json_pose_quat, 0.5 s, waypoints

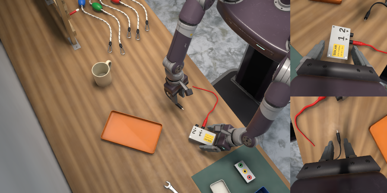R 485 -36 75, -1 17 -98, 100 9 1, 34. L 503 170 32, 30 -60 -74, -90 -44 -1, 86. Camera 971 422 1350, -26 -38 -88, -77 63 -4
{"right": {"position": [0.485, -0.036, 0.075], "rotation": [0.061, -0.671, -0.736, -0.062], "gripper": 0.034}, "left": {"position": [0.503, 0.170, 0.032], "rotation": [0.186, 0.792, -0.494, 0.306], "gripper": 0.086}}

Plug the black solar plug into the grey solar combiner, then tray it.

{"right": {"position": [0.483, -0.035, 0.061], "gripper": 0.030}, "left": {"position": [0.504, 0.168, 0.031], "gripper": 0.084}}
